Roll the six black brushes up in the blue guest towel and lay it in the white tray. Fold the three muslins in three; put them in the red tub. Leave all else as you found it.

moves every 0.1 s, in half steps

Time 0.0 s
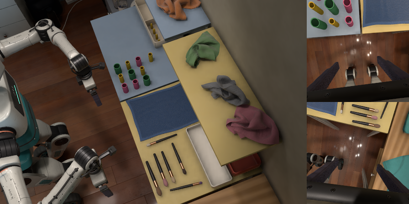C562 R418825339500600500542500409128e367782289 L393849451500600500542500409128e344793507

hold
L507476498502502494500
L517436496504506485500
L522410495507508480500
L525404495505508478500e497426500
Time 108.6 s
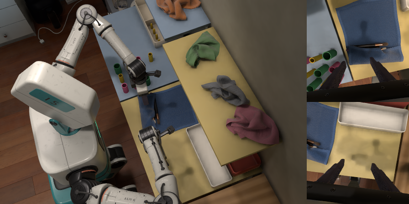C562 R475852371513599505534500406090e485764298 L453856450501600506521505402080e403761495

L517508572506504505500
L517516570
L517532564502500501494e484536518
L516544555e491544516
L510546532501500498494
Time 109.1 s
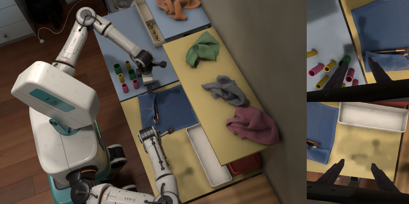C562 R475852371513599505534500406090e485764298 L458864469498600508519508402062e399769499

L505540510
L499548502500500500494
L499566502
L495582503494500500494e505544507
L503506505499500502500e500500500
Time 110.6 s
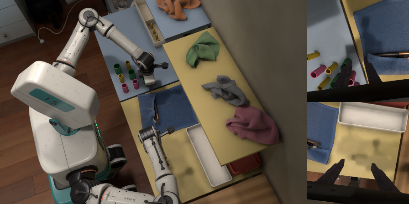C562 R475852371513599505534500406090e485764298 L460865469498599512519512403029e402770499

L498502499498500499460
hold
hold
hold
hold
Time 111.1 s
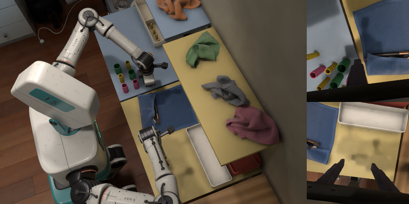C562 R475852371513599505534500406090e485764298 L459865469499599512519512403000e401770499

hold
hold
L498516499499500502500
L497532497496500502500
L496540499496500499500
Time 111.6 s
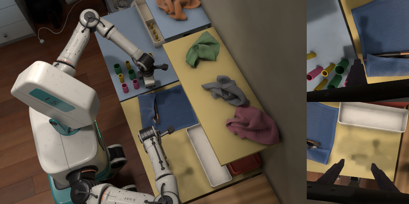C562 R475852371513599505534500406090e485764298 L459868469498599510519510402000e402772499

L496540499496500499500
L494540498496500499500
L497536497496500499500
L498522493
L502508486
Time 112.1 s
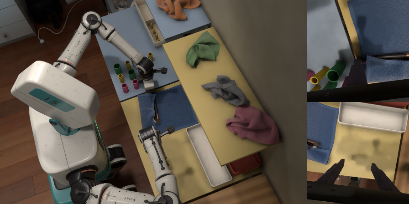C562 R475852371513599505534500406090e485764298 L458878468499600507520507402000e402777500

L504500483
L504500483
L503500484
L503500484
L503500484
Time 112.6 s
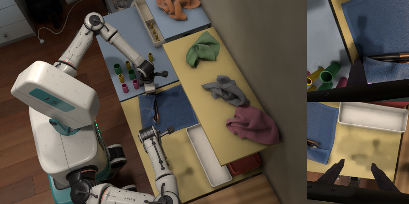C562 R475852371513599505534500406090e485764298 L459878463499600507520507402000e405777498

L501500483
L501500483e511494493
L503500484e511494493
L503500490e505494497
hold
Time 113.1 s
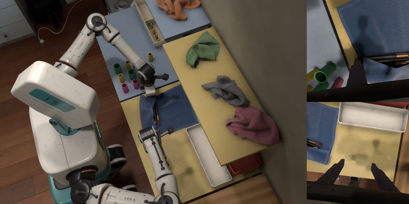C562 R475852371513599505534500406090e485764298 L460878459499600507519507402000e408776497

hold
hold
hold
hold
hold
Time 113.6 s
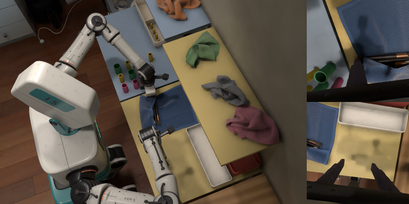C562 R475852371513599505534500406090e485764298 L460878459499600507519507402000e408776496

hold
hold
hold
hold
hold
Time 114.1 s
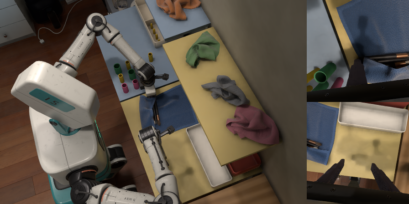C562 R475852371513599505534500406090e485764298 L460878459499600507519507402000e408776496

hold
hold
hold
hold
hold
hold
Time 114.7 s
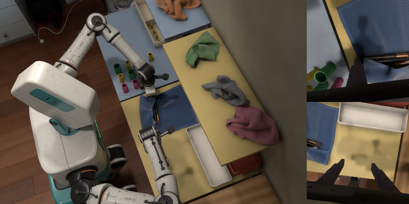C562 R475852371513599505534500406090e485764298 L460878459499600507520507402000e408776496

hold
hold
hold
hold
hold
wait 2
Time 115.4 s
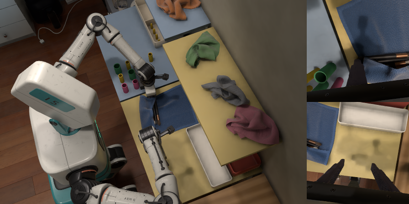C562 R475852371513599505534500406090e485764298 L460878459499600507520507402000e408776496

hold
hold
hold
hold
hold
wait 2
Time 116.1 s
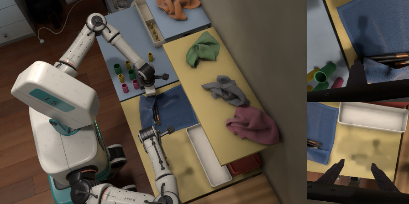C562 R475852371513599505534500406090e485764298 L460878459499600507520507402000e408776496

hold
hold
hold
hold
hold
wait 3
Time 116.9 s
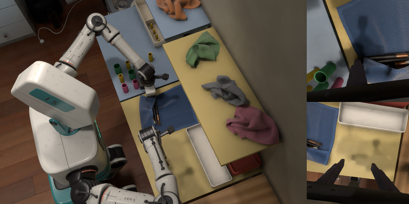C562 R475852371513599505534500406090e485764298 L460878459499600507520507402000e408776496

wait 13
L500500500
L498496506
L498488512
L502472513
L509458508
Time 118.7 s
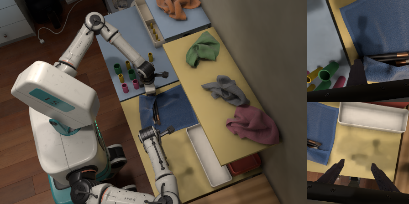C562 R475852371513599505534500406090e485764298 L460875461499600507519507402000e406775497

L510452506
L510454506
L507472504
L503490500
hold
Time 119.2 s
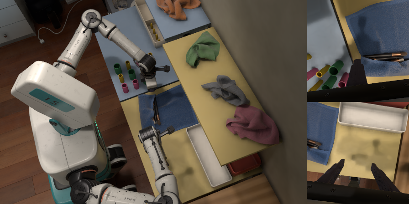C562 R475852371513599505534500406090e485764298 L462865462499600507520507402000e405771497

hold
hold
R511502536502496494460 L530496499498506490532
R524502570503494490460 L561490496498512480500
R530506586505492488460 L574490497498514475500
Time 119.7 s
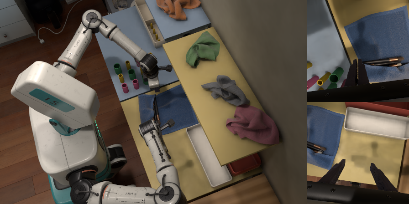C562 R478852381517598507537500407073e486764305 L470864462509599506514504401015e405771497

R532508583506490487460 L574492497498514472500e504502498
R535510579507490485470 L574492497498514472500e499502502
R536512578509492487500 L572492498497514469500e497508503
R540514576509492487500 L571496503499514470500
R544516574507490485500 L566500506498512472500
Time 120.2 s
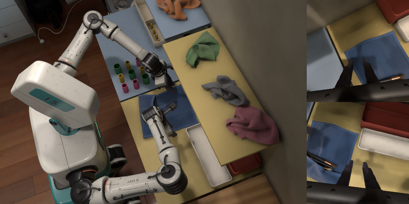C562 R487855401528595514544500410032e488767323 L488863462533595502503501400032e406773497

R550518571506490487500e497512550 L562514508498512477500
R552520568508492488500 L559528511498510480500
R555524565508492488500 L552538510499508483500
R553530561506494490500 L543542511499506486500
R554534557506496490500 L526528506501504490500
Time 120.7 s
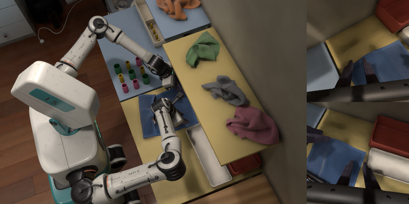C562 R502863421537590522551500414032e487773336 L504871464549587497494500400032e409781497

R555538552506494490500
R556542548506494490500e494538535
R556542542506496492500e493534533 L499502502
R536540525504498495500e495530522 L500514500
R512534508503498497500e499526507 L500526500
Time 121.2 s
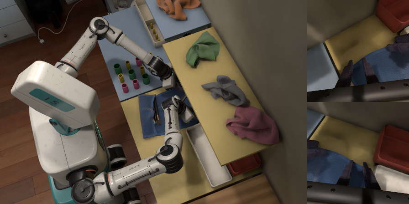C562 R514874431542587526554500416032e485783345 L504874464550587497493500400032e409783497

R500524500 L500522500
R501512498 L500512500
R501510498 L500510500
R501508498 L500508500
hold
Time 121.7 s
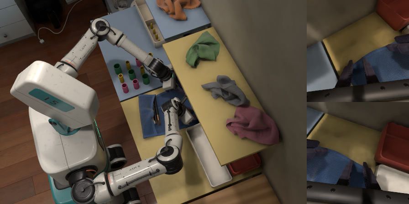C562 R514876431542586527554500416032e485786345 L504876464550586497493500400032e410784496

hold
hold
hold
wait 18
R501504498499500502495 L500506500499500502496
R500504500 L498506499
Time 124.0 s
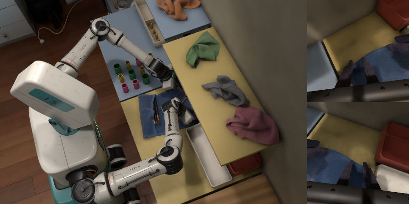C562 R514876431542586527554500416032e485786345 L504876464550586497493500400032e410784496

R499504502500502500490 L500504497502500501490
R499504502500500500490 L498504496502500501490
R497504503500500500490 L500506494499500502490
R499504502499500502497 L500506497499500502497
R497504503499500502492 L498504496500500500492
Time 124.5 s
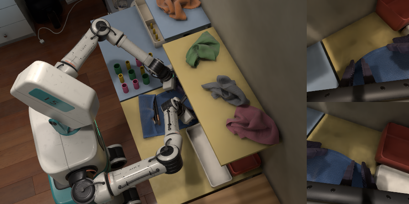C562 R514876432542586527554500416022e485786345 L504876464550587497494500400022e411784496

hold
R496504502500500500490 L500506497500500500497
R495504503 L498506496
R497506503500500500496 L498504496500500503497
R497504503 L498506496
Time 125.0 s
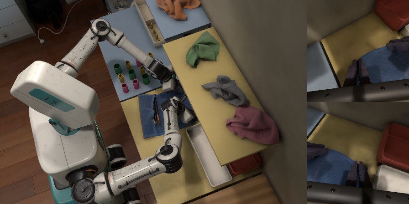C562 R514876432543586527554500416007e485786346 L504876463550586497494500400008e411784496

R497504503499500502497 L500506497499500502497
R496504505 L498504496
R496504505 L498506496500500500500
R496504505 L498506496
L498504496
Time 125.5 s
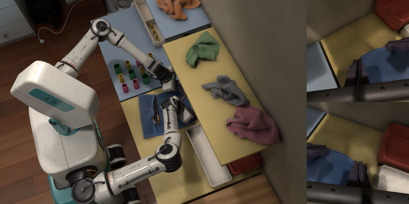C562 R513876433542586527554500416003e484786347 L504876462550586497494500400004e411785496

R497504503502500501490 L498506496499500502490
hold
hold
hold
hold
R490484497502506501500 L488486495497498500500
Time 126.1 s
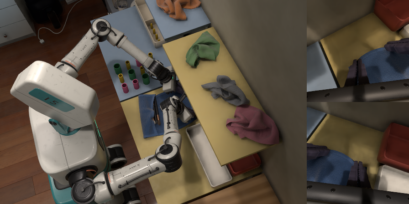C562 R513876433542586527554500416003e484787347 L504876462550586497494500400004e411785496

R478462492505512504500 L477468493494496500500
R472452492506514505500e503466487 L471458494493496502500
R471454491506512505500e501464493 L470458493493498502500
R468456491503508505500 L468460494493498502500e467476514
R465456491503502505500 L467462493493500505500
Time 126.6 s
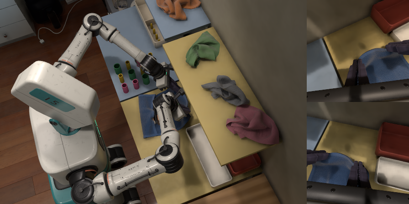C562 R505864431541587527545507411003e485778344 L496865460549587493497494400004e403780500

R464458493502500507500 L465466491495500506500
R462462492504500508500 L464468493495500506500
R461464493502500507500 L464468493493500505500
R458464493502500507500 L464466493493502505500
R457466492502500507500 L462468492493502505500
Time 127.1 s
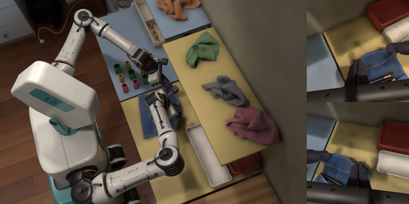C562 R494853429536589530544512411003e486772339 L486856458545588488497488401004e394776503

R457468492504500508500 L461470493495500506500
R455470491502498510500e499478486 L458474493494500508500
R452470491502498513500 L458474491491502511500
R450472491502498513500 L457474489491502511500
R451474490502498513500 L457474492492502512500
